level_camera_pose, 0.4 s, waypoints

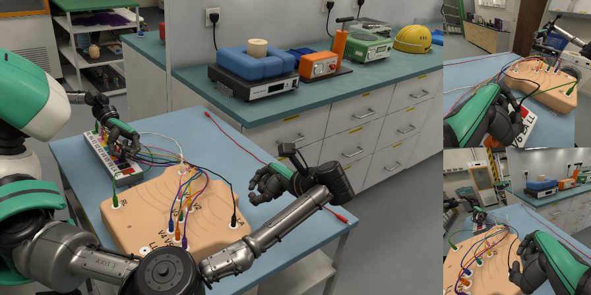R 86 524 635, -68 73 6, 9 0 100, 5, tips 18 33 106, 18 61 108, 6 44 74, -10 40 66, -21 39 59. L -262 621 892, 1 66 -75, -100 2 1, 1, tips 18 -35 107, 19 -57 108, 6 -46 62, -10 -43 55, -22 -42 50. Base. Camera 1523, 3 53 84, 100 -5 0
R522631409432573506509500600005t500500500i500500500m500500500r500500500l500500500 L435655473501566425400502501001t500500500i500500500m500500500r500500500l500500500 B500500500

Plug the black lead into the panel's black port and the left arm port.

Ri500499499 L434657473501567425400502500000t502486492i503513492m500501501l501500500
